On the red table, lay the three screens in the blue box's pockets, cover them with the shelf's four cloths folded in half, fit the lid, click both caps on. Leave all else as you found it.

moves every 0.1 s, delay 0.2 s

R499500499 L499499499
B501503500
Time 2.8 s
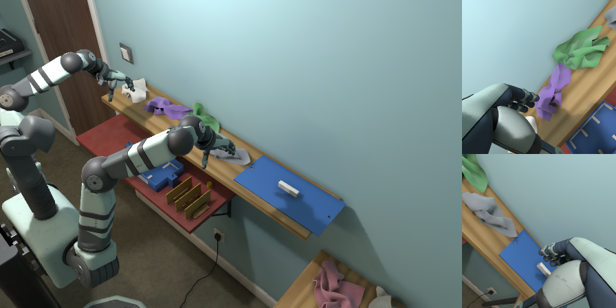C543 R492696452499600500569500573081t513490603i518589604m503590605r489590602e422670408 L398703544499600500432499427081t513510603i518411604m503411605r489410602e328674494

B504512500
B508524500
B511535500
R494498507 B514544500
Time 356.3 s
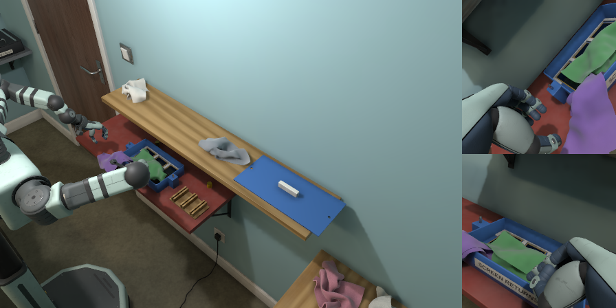C543 R396801541458580542563493577000t518537568i514541605m505536562r491534556e427719453 L347794582507599492426500432033t513483604i518438605m503438605r490438602e261721575

R475499496512503513500
R473501499512504512500
R472503502513507512500 L499499499
R471504505513508511500
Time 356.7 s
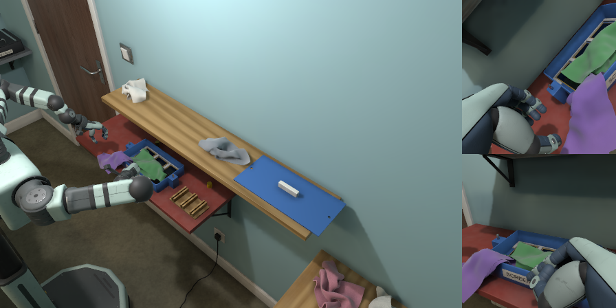C543 R386800539445562556568494573000t518537568i514541605m505536562r491534556e429730449 L347794582507599492426500432033t513483604i518438605m503438605r490438602e261721575

R470505506513509510500
R469504507513510510500
R469505507512510510500
R469505507513510510500
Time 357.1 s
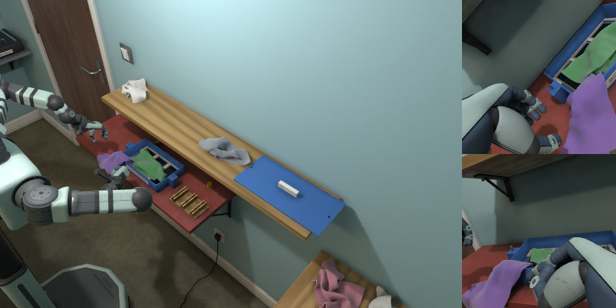C543 R373801542445541573577493563000t518537568i514541605m505536562r491534556e425749453 L347794582507599492426500432033t513483604i518438605m503438605r490438602e261721575

R470504507513510510500e459556507
R470505507512509510500e455555499
R472505506512509509500e453547498
R476503505510508508500e457535499
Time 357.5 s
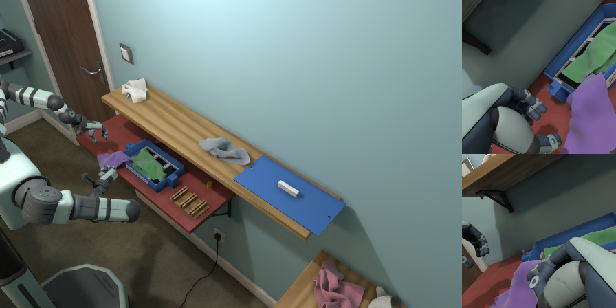C543 R360803546452519586587496550000t518537568i514541605m505536562r491534556e410773459 L347794582507599492426500432033t513483604i518438605m503438605r490438602e261721575

R482502503508506506500e466523499
R488502502505504504500e476515499
R494501500503502502500e487509497
R497500499e494505497
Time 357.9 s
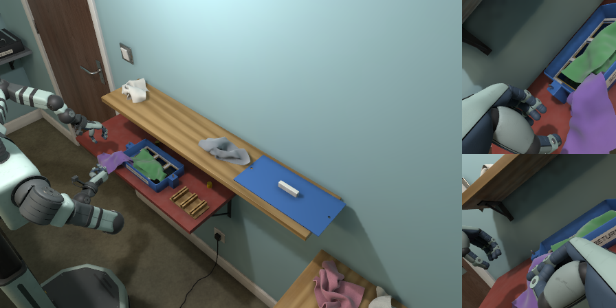C543 R351804548460503592592499540000t518537568i514541605m505536562r491534556e392789458 L347794582507599492426500432033t513483604i518438605m503438605r490438602e261721575

hold
R500499499500500501500
hold
hold
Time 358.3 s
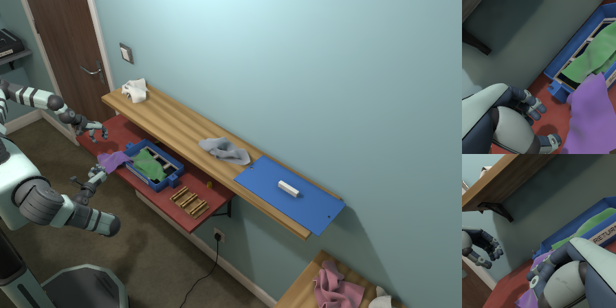C543 R350805549461501592592499539000t518537568i514541605m505536562r491534556e388792457 L347794582507599492426500432033t513483604i518438605m503438605r490438602e261721575

hold
R500499498
R501499498
R501500498
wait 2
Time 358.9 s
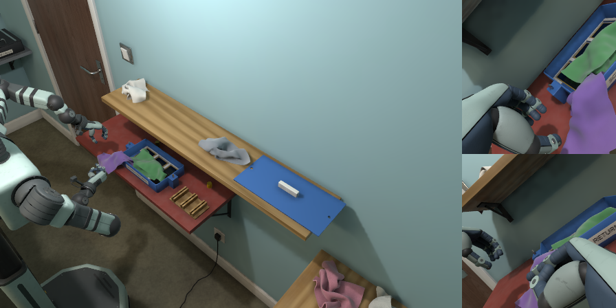C543 R350804549461501592592500539000t518537568i514541605m505536562r491534556e388792457 L347794582507599492426500432033t513483604i518438605m503438605r490438602e261721575

hold
Rt500500502i500502501
Rt499498514i499514503m500501509r500499504
Rt497484532i500528504m499510528r500501521
Rt496464534i501542500m498535540r498523542
Rt496456521i503534498m499546533r498546542
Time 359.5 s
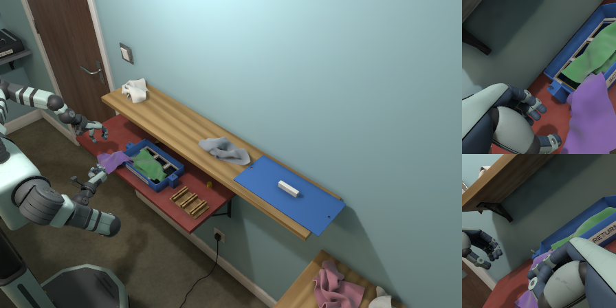C543 R350805549461501592592500539000t517537576i514547607m505536568r491533558e389792457 L347794582507599492426500432033t513483604i518438605m503438605r490438602e261721575

Rt498468506i504523496m500539515r498554524
Rt499482498i503511497m500521501r500531506
Rm500512499r500516498
Rr500507498
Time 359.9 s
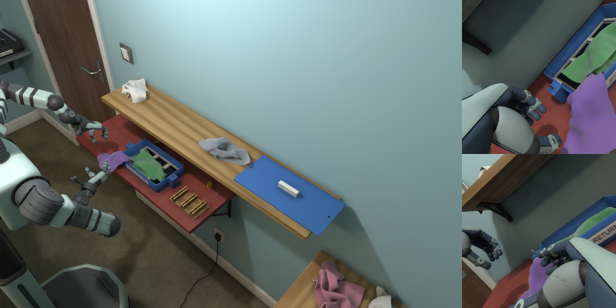C543 R350805549461501592592500539076t513494604i517586605m504581606r489580604e389792457 L347794582507599492426500432033t513483604i518438605m503438605r490438602e261721575

Rm500504500
R500500499
R500503499e500503500 Le502501500
R500506498e500507500 L500498498e502503500
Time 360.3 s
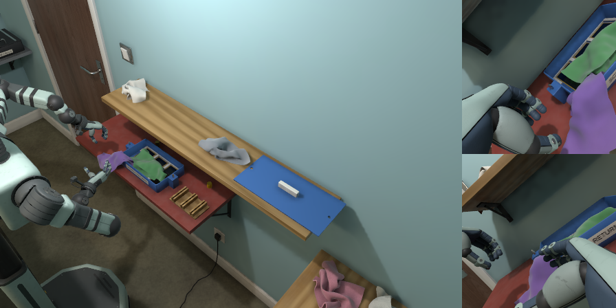C543 R350805549461501592592500539081t512489603i518589604m503590605r489589602e389792457 L347794582507599492426500432033t513483604i518438605m503438605r490438602e261721575

R500508498e500509501 Le501506499
R500510499e500511501 Le500507499
R500512499e500514501 Le500507500
R500514499e500516500 Le500508498
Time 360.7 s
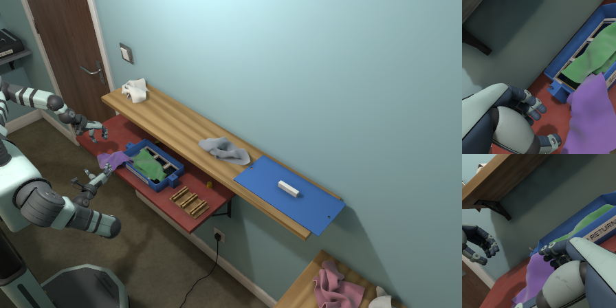C543 R350808548461501592592500539081t512489603i518589604m503590605r489590602e388794457 L347794582507599493426500432033t513483604i518438605m503438605r490438602e261722575

R500516499e500517500 Le501511498
R500518498e500518501 Le501512498
R500519498e500519501 Le501511498
R500520499e500520500 L500498499e501511498
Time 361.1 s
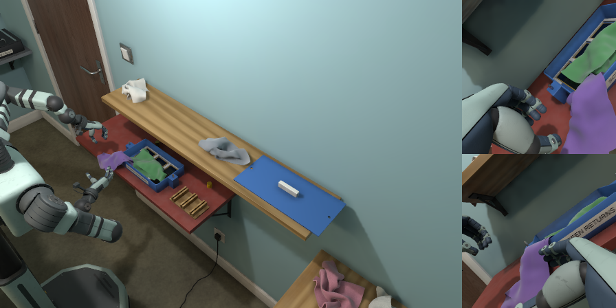C543 R350815549461501592592500539081t512489603i518589604m503590605r489590602e388801457 L347794582507599492426500432033t513483604i518438605m503438605r490438602e260726574

R500520499e499520500 Le501511498
R500521499e499520500 Le501511498
R500521499e499520501 Le501511498
R500520499e500520501 Le501511498
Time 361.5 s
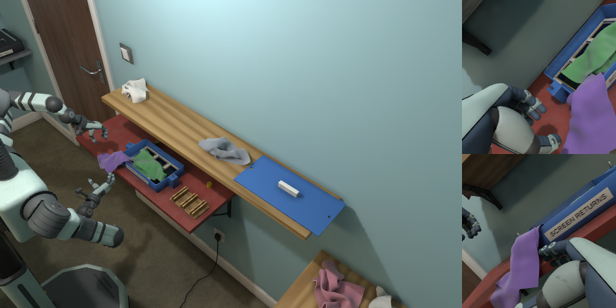C543 R350824549461500592592500539081t512489603i518589604m503590605r489590602e388810457 L347794582507599493426500432033t513483604i518438605m503438605r490438602e260731573

R500519499e501520501 Le502512498
R500517499e501520501 L500499498e502512498
R500516498e501520500 Le502512498
R500515498e501518500 Le502510498
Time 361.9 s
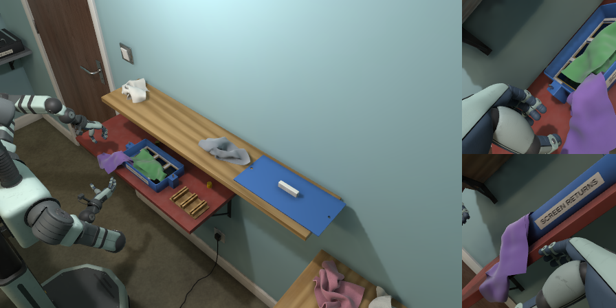C543 R350834549461501592592500539081t512489603i518589604m503590605r489590602e388819457 L347794582507599492427500432033t513483604i518438605m503438605r490438602e260736572

R500513499e501514501 L500500498e502508498
R500510499e500511501 Le502507499
R500508499e500508500 Le502505499
R500505499e500506500
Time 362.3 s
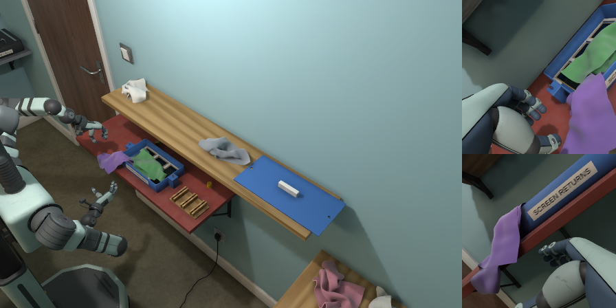C543 R350840549461501592592500539081t512489603i518589604m503590605r489590602e389827457 L347794582507599492426500432033t513483604i518438605m503438605r490438602e260740571

R500503499
hold
hold
hold
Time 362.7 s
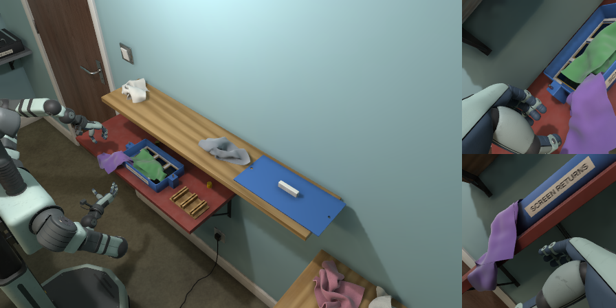C543 R350842549461501592592500539081t512489603i518589604m503590605r489590602e389829457 L347794582507599492427500432033t513483604i518438605m503438605r490438602e260742571

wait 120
Rt500507501i500495501m500498500r500498500 L499499499t500502500i500498500m500498500r500497500
Rt500510501i500492501m500495500r500494500e499503496 L498499500t500506500i500494500m500494500r500494500
R500500500501500500500t500512501i500490501m500492500r500491500 L496498501498499497500t500509500i500491500m500491500r500491500
R500501501502499500500t500512500i500490500m500490500r500490500e498503495 L493496502497498494500t500508500i500492500m500492500r500492500
R500501502502498501500t500506500i500490500m500489500r500489500e498503494 L488494504495498492500
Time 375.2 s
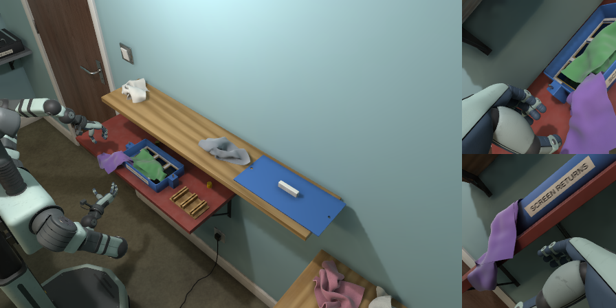C543 R350842549461501592592500539078t513495604i518584605m503588605r489587602e388830456 L347794582507599492426500432036t513485604i518436605m503436605r490435602e259742571

R500502502502498501500t500506500i500495500m500489500r500494500e498502495 L485493506493497490500
R501503503503498501500t500504500i500495500m500495500r500495500 L482492508492496488500
R501503504503498502500m500495500r500495500 L481492509492496486500
R500503505503498502500t500508500i500496500m500499500r500496500 L481492508491496486500
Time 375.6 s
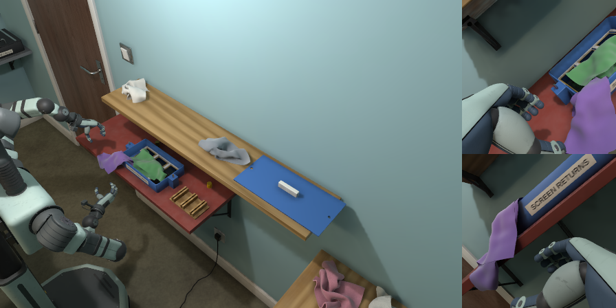C543 R350843550459498591591500541056t513505604i518573605m503575605r489575602e387831454 L342792584519597485429503429052t513493604i518428605m503428605r490428602e249748569

R500503504503498502500t500501500i500499500m500499500r500499500 L481492508491497486500
R501503504504498502500m500499500r500499500 L481493508491496486500
R501502504504497501500 L481493508491496486500
R500502504503497501500 L480493508491496486500
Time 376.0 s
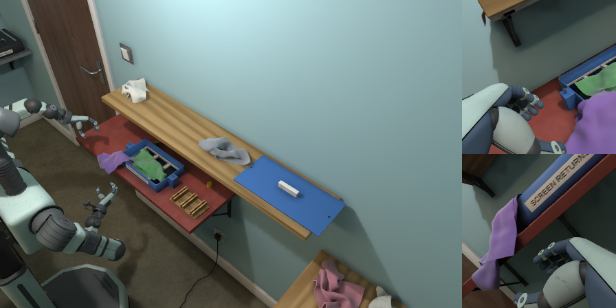C543 R350844552457492590590500543046t513511604i518569605m503571605r489571602e386831455 L335788588540588474435508425052t513493604i518428605m503428605r490428602e235760563

R500503504503498502500 L480493508491496486500
R500503504503498502500 L481493508491496486500
R501503504503498502500 L481493508491496486500
R501502505503498502500 L482493507491497486500
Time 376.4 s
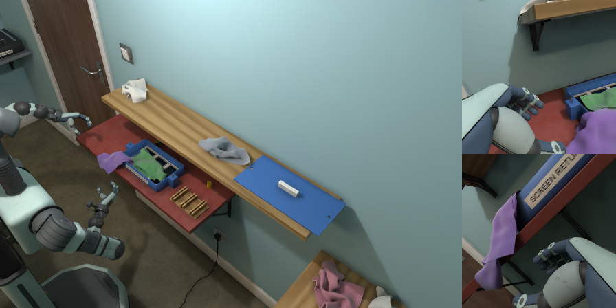C543 R350845554454486588588500547048t513509604i518570605m503570605r489570602e385831456 L327785591560573467442511419052t513493604i518428605m503428605r490428602e226770555

R501503504503498501500 L482493507491497486500
R500503504503498501500 L483494507492496487500
R500502503503498501500 L485494506493496489500
R500501502502499501500 L488495504494498491500
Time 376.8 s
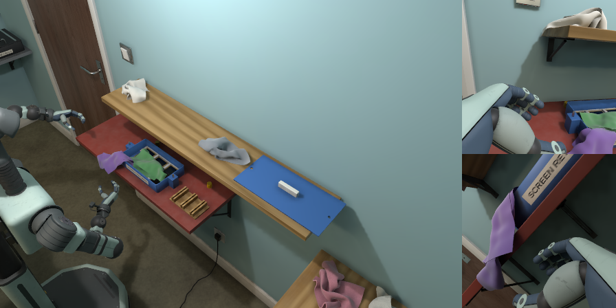C543 R351847557451481585587500550048t513509604i518570605m503570605r489570602e383831458 L319782595575553461449511415052t513493604i518428605m503428605r490428602e221778548

R501501501502499501500 L492497502495499493500
R500500501 L496498501498499496500
L498498500
hold
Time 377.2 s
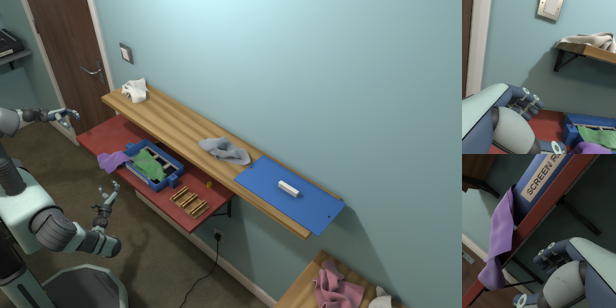C543 R351848558450478583586500552048t513509604i518570605m503570605r489570602e381832459 L314780597584538460454510412052t513493604i518428605m503428605r490428602e219783543

L500499498500500500500
hold
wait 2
L500501499
Re504504500 L500504499e499503500
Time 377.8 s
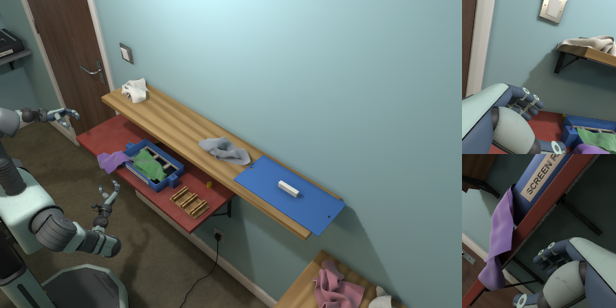C543 R350848558450477583586500552048t513509604i518570605m503570605r489570602e381832459 L314780598584537460454510412052t513493604i518428605m503428605r490428602e219783543

Re507508500 L500508498e499508500
Re509509500 L500510498e500512500
R501498499e510510500 L500513499e500514501
Re510512501 L500516499e500516500
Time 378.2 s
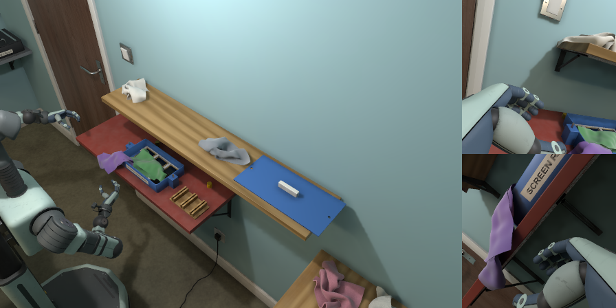C543 R350848558450477583586500552048t513509604i518570605m503570605r489570602e382833459 L314782598584537460454510412052t513493604i518428605m503428605r490428602e218785543

Re510513502 L500517498e500518500
Re510514502 L500518498e500520500
Re510514502 L500519499e500520501
Re509514502 L500519499e500520501
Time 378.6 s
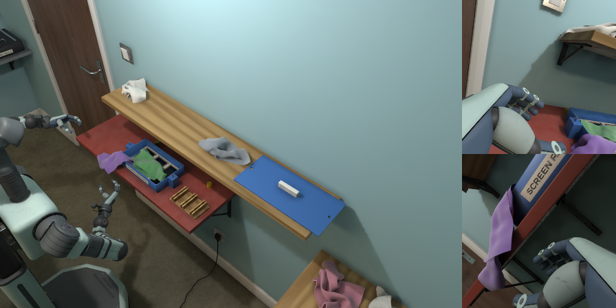C543 R351848558450477583586500552048t513509604i518570605m503570605r489570602e387838459 L314790598584537460454510412052t513493604i518428605m503428605r490428602e218792543

R500500499e508514502 L500518499e500520501
Re507513502 L500516498e500518500
Re506511502 L500515498e500515500
Re505509502 L500512499e500513500
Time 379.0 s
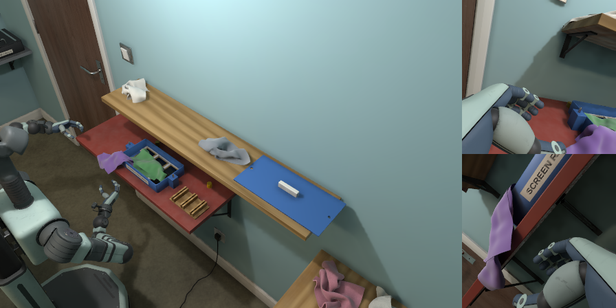C543 R350848558449477583586500552048t513509604i518570605m503570605r489570602e391845460 L314799598584537460454510412052t513493604i518428605m503428605r490428602e219801543

Re503507502 L500509499e500510501
R500500498 L500506498e500507500
L500503498
R500500499
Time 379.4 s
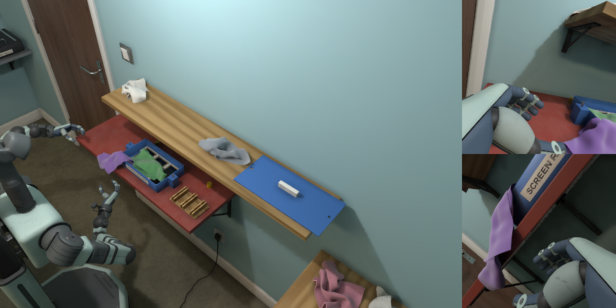C543 R350848558449477583586500552048t513509604i518570605m503570605r489570602e393849461 L314804598584537460454510412052t513493604i518428605m503428605r490428602e219807543

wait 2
L500499499
R500499500
R499499503501499501500
R498499507502498501500
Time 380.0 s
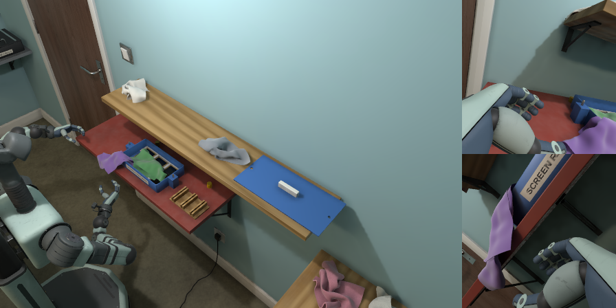C543 R350848558449477583586500552048t513509604i518570605m503570605r489570602e393849461 L314805598584537460454510412052t513493604i518428605m503428605r490428602e218808543

R496499512503498502500
R495499515503497503500
R495499517504497503500
R495499519504497503500
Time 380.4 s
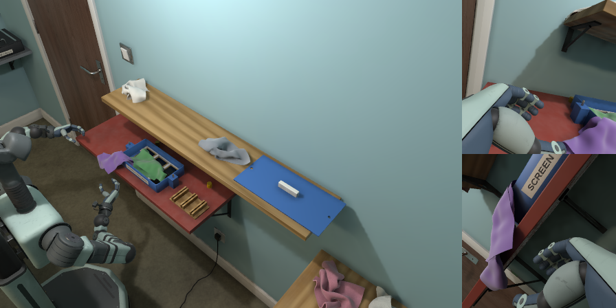C543 R349847562448474581584500554048t513509604i518570605m503570605r489570602e392849463 L314804598584537460454510412052t513493604i518428605m503428605r490428602e218808543

R494499518504496503500
R495498517504497502500
R496499513503498502500
R498499508502498502500
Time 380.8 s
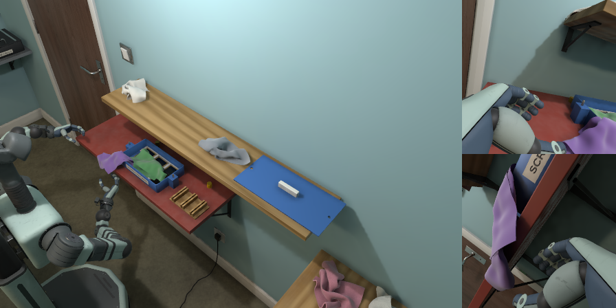C543 R347847570445467577581500558048t513509604i518570605m503570605r489570602e387849469 L314804598584537460454510412052t513493604i518428605m503428605r490428602e218808543

R499499504
hold
hold
hold
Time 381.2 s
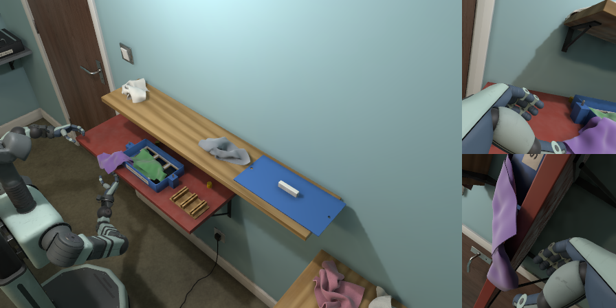C543 R346847574444463574580500560048t513509604i518570605m503570605r489570602e383848472 L314804598584537460454510412052t513493604i518428605m503428605r490428602e218808543

hold
Re501496505
Re502493508
Rt500497500i500503500m500502500r500503500
R499499500m500503500
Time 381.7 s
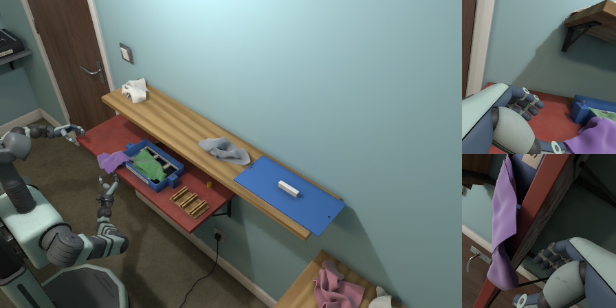C543 R346847575444463574580500560048t513509604i518570605m503570605r489570602e383848473 L314804598584537460454510412052t513493604i518428605m503428605r490428602e218808543

R499498501
R497498502
R495497504
R493496506
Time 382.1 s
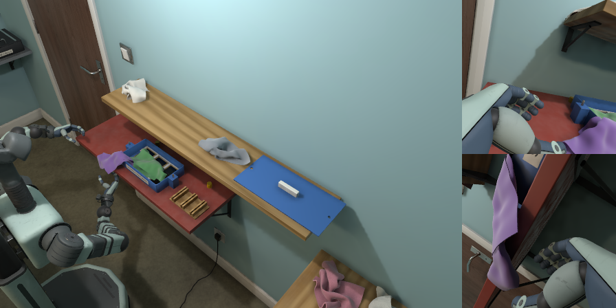C543 R345847575444463574580500560053t512507604i518572605m503573605r489573602e383846474 L314804598584537460454510412052t513493604i518428605m503428605r490428602e218808543

R492496508
R491495510
R491495511
R490495511
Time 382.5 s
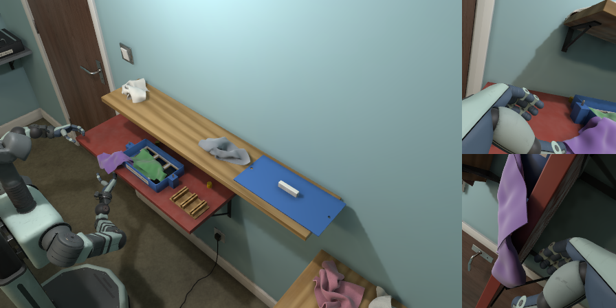C543 R342845579444463574580500560054t512506604i518572605m503573605r489573602e380846477 L314804598584537460454510412052t513493604i518428605m503428605r490428602e218808543

R490495510500500499500
R491495509
R493495508
R494496506
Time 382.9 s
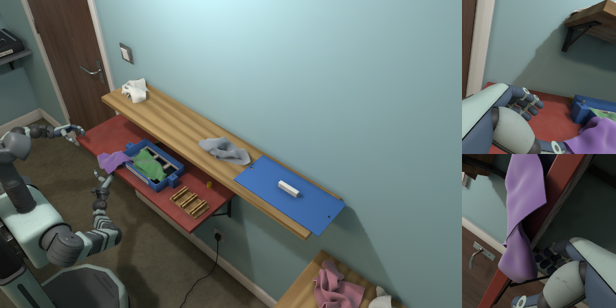C543 R338844584444463574580500560054t512506604i518572605m503573605r489573602e375845480 L314804598584537460454510412052t513493604i518428605m503428605r490428602e218808543

R496497504
R498498501
R499499500e498496504
Re499496504
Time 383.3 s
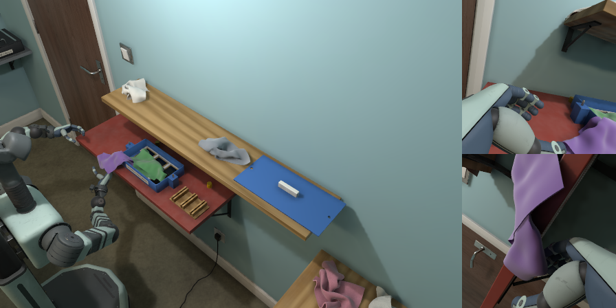C543 R336843587444463574580500560054t512506604i518572605m503573605r489573602e371843483 L314804598584537460454510412052t513493604i518428605m503428605r490428602e218808543

hold
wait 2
Rt500504500i500497500m500497500r500497500
R500499498t500506500i500495500m500495500r500495500
Ri500495500m500495500r500495500
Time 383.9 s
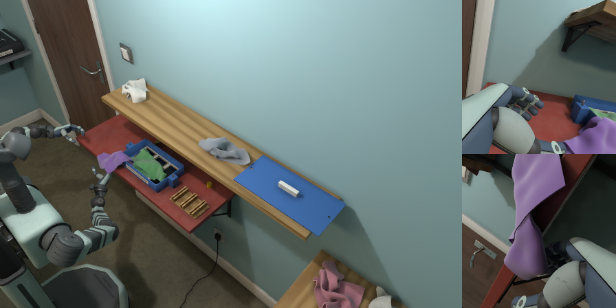C543 R335843587444464574580500560054t512506604i518572605m503573605r489573602e371842484 L314804598584537460454510412052t513493604i518428605m503428605r490428602e218808543

Rt500505500i500495500m500495500r500495500
Rt500504500i500495500m500495500r500495500
Rt500504500i500495500m500495500r500495500
Rt500504500i500495500m500495500r500495500
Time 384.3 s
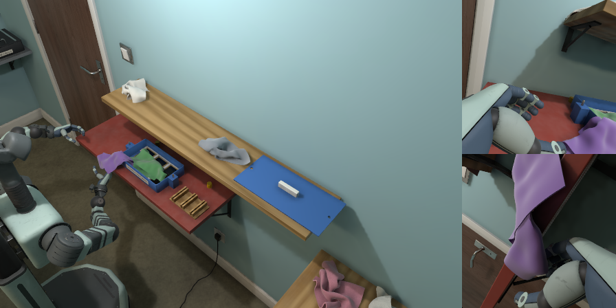C543 R335843587444464574580500560041t513513604i518566605m503567605r489567602e371842484 L314804598584537460454510412052t513493604i518428605m503428605r490428602e218808543

Rt500504500i500495500m500495500r500495500
Ri500495500m500495500r500495500
Rt500503500i500495500m500495500r500495500
Rt500504500i500495500m500495500r500495500
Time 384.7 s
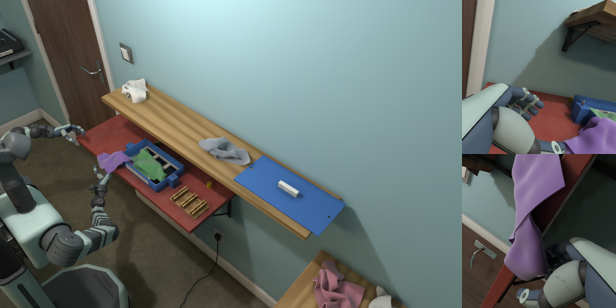C543 R335843587444464574580500560031t513517604i518560605m503561605r489561602e371842484 L314804598584537460454510412052t513493604i518428605m503428605r490428602e218808543

Rt500504500i500495500m500495500r500495500
Rt500504500i500495500m500495500r500495500
Rt500504500i500495500m500495500r500495500
Rt500504500i500495500m500495500r500495500
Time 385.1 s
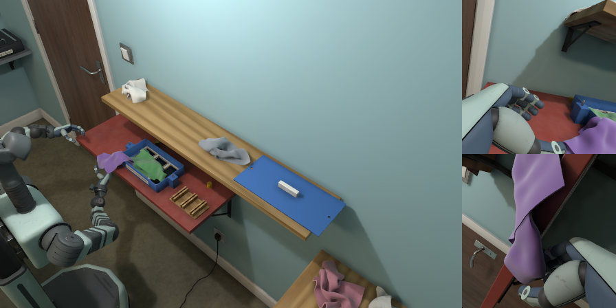C543 R335843587444464574580500560021t513521604i518554605m504555605r489555602e371842484 L314804598584537460454510412052t513493604i518428605m503428605r490428602e218808543

Rt500504500i500494500m500495500r500495500
Rt500504500i500494500m500495500r500495500
Rt500504500i500494500m500495500r500495500
Rt500505500i500494499m500495500r500495500
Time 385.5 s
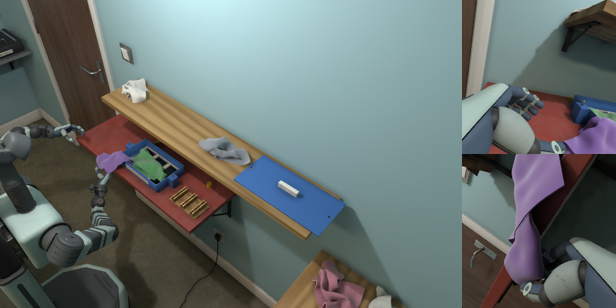C543 R335843587444464574580500560010t513525604i518548606m504549605r489548602e371842484 L314804598584537460454510412052t513493604i518428605m503428605r490428602e218808543

Rt500505500i500493498m500494499r500495500
Rt500505500m500494499r500495500
Rt500505500m500495500r500495500
Rt500507499
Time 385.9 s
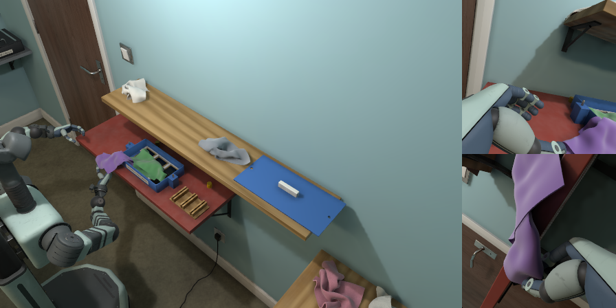C543 R335843587444464574580500560000t513530605i518541605m503543605r489542602e371842484 L314804598584537460454510412052t513493604i518428605m503428605r490428602e218808543

Rt501512496i499496498m500496498
Rt502525490i498488495m501492495
Rt504535481i497481490m501488492
Rt504533481
